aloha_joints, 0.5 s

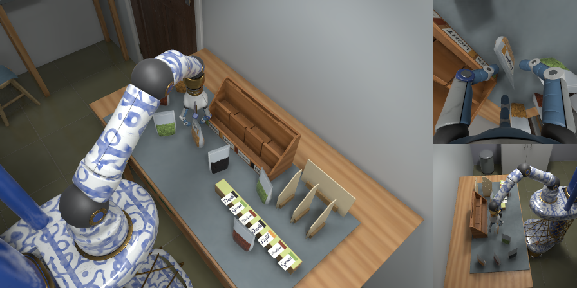R joints -7 48 22 85 -21 50 -75, 561 196 134, 1 1 -100, -34 94 0, 70, tips 0 -21 146, 32 19 146, -61 35 146. Torso joints 565. Base. Camera 47 -488 1078, 41 46 -79, 74 -67 0
[-0.126, 0.845, 0.376, 1.481, -0.361, 0.877, -1.303, 0.49, 0.000, -0.021, 0.146, 0.032, 0.019, 0.146, -0.061, 0.035, 0.146, 0.565, 0.000, 0.000, 0.000]

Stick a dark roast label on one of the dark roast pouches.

[-0.237, 0.656, 0.213, 1.665, -0.452, 0.911, -0.986, 0.49, 0.000, -0.021, 0.147, 0.033, 0.019, 0.147, -0.061, 0.036, 0.146, 0.565, 0.000, 0.000, 0.000]
